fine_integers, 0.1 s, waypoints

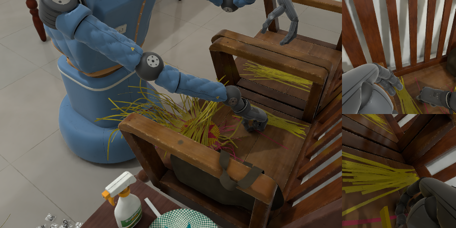R 759 102 -2, 14 -3 -99, 70 71 7, 0, tips 17 41 106, 24 51 107, 6 45 64, -14 43 57. L 691 252 320, -20 -52 -83, -96 -6 26, 60, tips 17 -9 124, 27 -85 125, 6 -85 125, -16 -85 121. Camera 991 -699 859, -45 55 -71, 78 63 0
75917,10155,-184,11444,27755,312,0,1668,4143,10570,2431,5073,10705,560,4473,6384,-1357,4305,5680,69064,25205,31976,19447,-16949,2706,5991,1694,-867,12359,2703,-8499,12490,560,-8517,12462,-1603,-8533,12107

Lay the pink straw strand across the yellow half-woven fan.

76393,7966,-684,10925,27896,265,58,1812,4580,10428,2384,4691,10554,560,4544,6312,-1344,4309,5670,69035,25184,31956,19460,-16969,2892,5973,1708,-877,12400,2696,-8521,12490,560,-8510,12467,-1632,-8561,12107
